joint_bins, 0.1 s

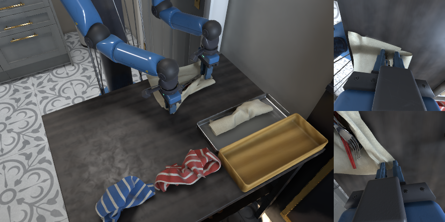R joints -28 24 72 8 -97 -62, 502 39 18, -9 10 -99, 100 1 -9, 21. L joints 11 -6 110 0 -104 79, 391 277 15, 0 0 -100, 100 0 0, 25. Torso joints 650. Base. Camera 1104 -284 790, -58 30 -76, 46 89 -1

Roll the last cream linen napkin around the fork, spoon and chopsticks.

128 127 130 127 130 127 56 128 127 129 128 130 128 59 128 128 128 128
